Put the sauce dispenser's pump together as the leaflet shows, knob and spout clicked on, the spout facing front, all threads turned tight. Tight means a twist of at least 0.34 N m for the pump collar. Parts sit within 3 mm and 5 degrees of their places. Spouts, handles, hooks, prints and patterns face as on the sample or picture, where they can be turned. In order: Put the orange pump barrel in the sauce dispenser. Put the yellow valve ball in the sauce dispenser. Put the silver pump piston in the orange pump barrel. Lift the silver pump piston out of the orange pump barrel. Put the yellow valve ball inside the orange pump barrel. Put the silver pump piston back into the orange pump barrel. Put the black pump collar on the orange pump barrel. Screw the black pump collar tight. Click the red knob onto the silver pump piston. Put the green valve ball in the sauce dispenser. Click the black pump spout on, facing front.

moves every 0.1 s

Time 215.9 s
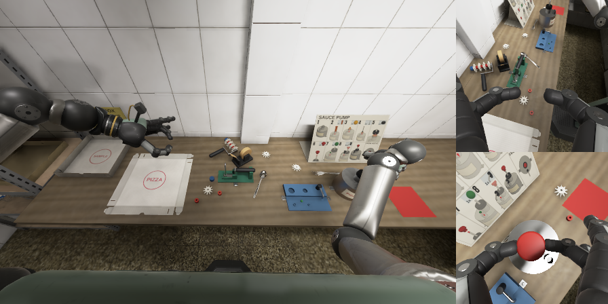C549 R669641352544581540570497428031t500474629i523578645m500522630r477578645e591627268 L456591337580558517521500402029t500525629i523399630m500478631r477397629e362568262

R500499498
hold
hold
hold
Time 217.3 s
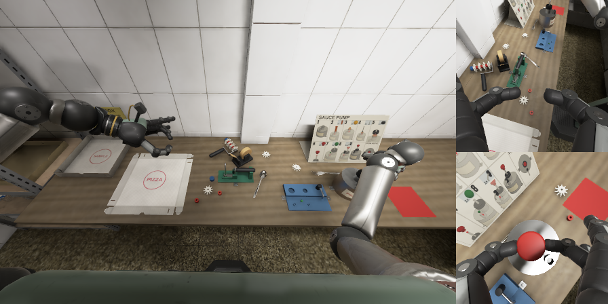C549 R670643352544580540570497428031t500474629i523578645m500522630r477578645e590627268 L456591338580558517521500402029t500525629i523399630m500478631r477397629e362568262

R499505498
R500505499
R500505499
R500505499
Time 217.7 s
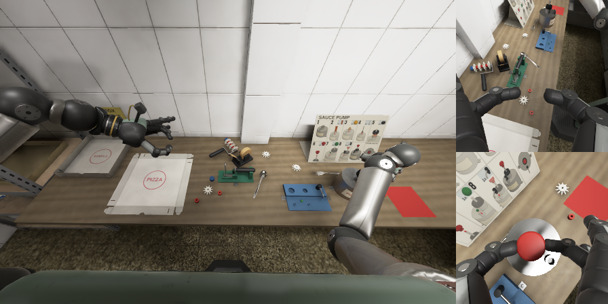C549 R669645352544580540570497428031t500474629i523578645m500522630r477578645e588628268 L456591338580558517521500402029t500525629i523399630m500478631r477397629e362568262

R500505498
R500504498500500501500
R500499499500500500500
R500499500500500500500
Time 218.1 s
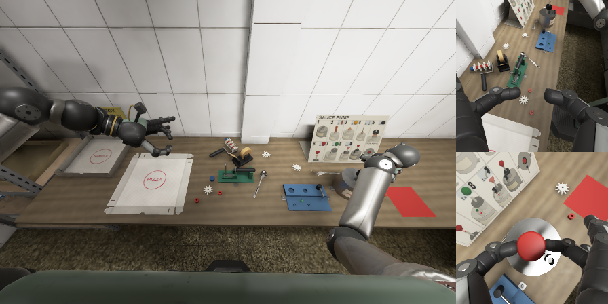C549 R670646352544580540570497428031t500474629i523578645m500522630r477578645e588628269 L456591338580558517521500402029t500525629i523399630m500478631r477397629e362568262

hold
hold
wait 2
R500500499t500512494i500501499m500482492r500501499
R500502499t500518490i500502499m500473484r500502499
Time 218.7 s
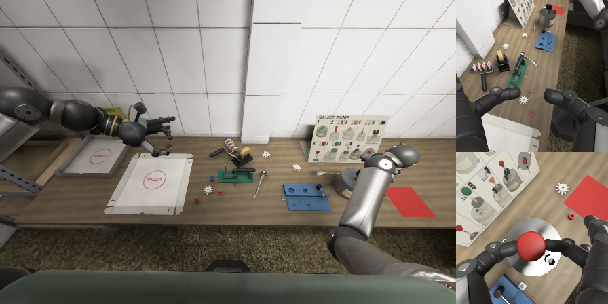C549 R670646352544580540570498428030t500474629i523578645m500522630r477578645e588628269 L456591338580558517521500402029t500525629i523399630m500478631r477397629e362568262

R500505499t500520489m500470482r500501499
R500507499t500520489i500500501m500469481
R499509499499500501500i500499501r500499501
R499511499r500499501
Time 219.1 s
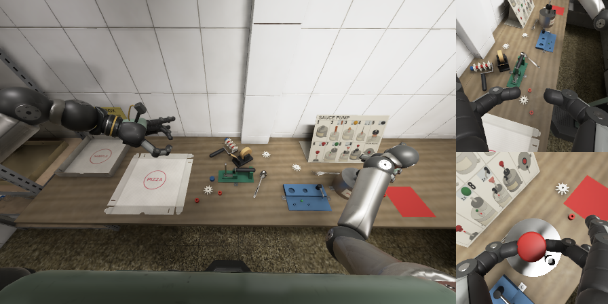C549 R670646353544580540569497428030t500475628i523579645m500522630r477579644e588628269 L456591338580558517521500402029t500525629i523399630m500478631r477397629e362568263

R500513499
R500515499
R500517498
R500519498
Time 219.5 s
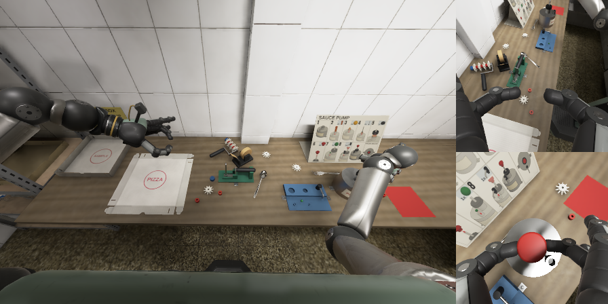C549 R670647353545580540569497428029t500476627i523578645m500523629r477578645e588628270 L456591338580558517521500402029t500525629i523399630m500478631r477397629e363569263

R500521499
R499523498
R499525498t500519493i500499500r500499500
R499527498
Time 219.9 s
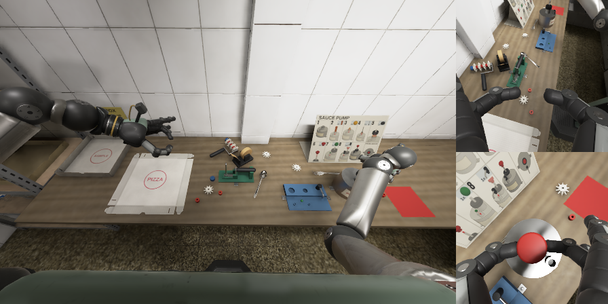C549 R671647354545580541569497428029t500476626i523578645m500523628r477578645e587628271 L456591338580558517521500402029t500525629i523399630m500478631r477397629e363569264

R503502500500500500500
hold
hold
hold
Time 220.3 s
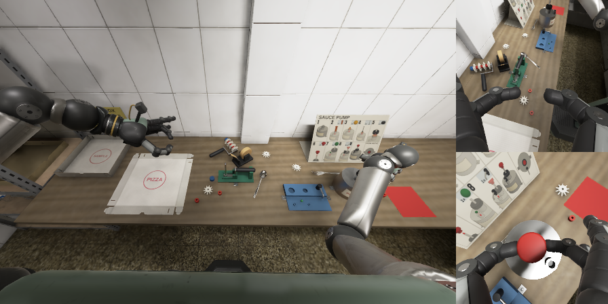C549 R670647353545580541569497428030t500475627i523577645m500522629r477577645e587628269 L456591338580558517521500402029t500525629i523399630m500478631r477397629e362569263

R500504498
hold
Rt500510496m500482492
Rt500500499m500499501
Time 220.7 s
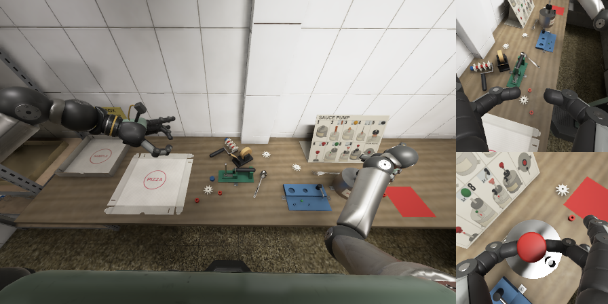C549 R671647353545579541569497428030t500475628i523577645m500522629r477577645e587628270 L456591338580558517521500402029t500525629i523399630m500478631r477397629e362568263

R501503499t500499500m500499500
Rm500499500
R501502499t500499500m500499500
Rm500501500
R501495499t500495500i500502499m500504500r500502499
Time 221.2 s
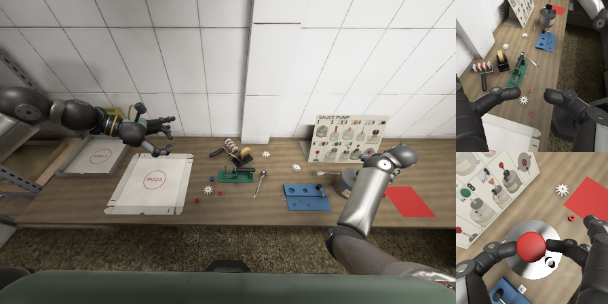C549 R670647353545579541569497428034t500472627i523577645m500524630r477577645e587628269 L456591338580558517521500402029t500525629i523399630m500478631r477397629e362568262

R500485499t500491504i500512494m500510502r500512494
R498479498i500517491r500517491
R494481496500499501500t500496502i500516490m500505502r500516490
R485489494499497501500i500512491r500512491
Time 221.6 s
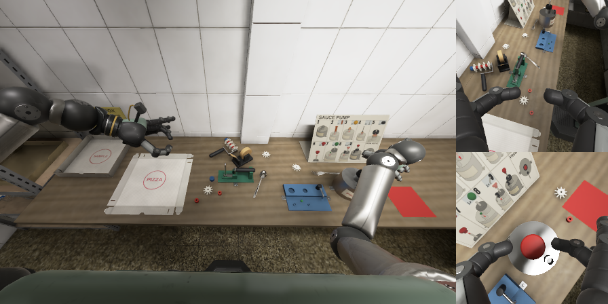C549 R669640352544580541570498429050t500465631i523593637m500533632r477593637e590627268 L456591337580558517521500402029t500525629i523399630m500478631r477397629e362568262

R474501491498495500500i500509493r500509493
R464512488498494500500i500506495r500507495
R458519486497493501500i500503497
R456524486496491501500i500501499
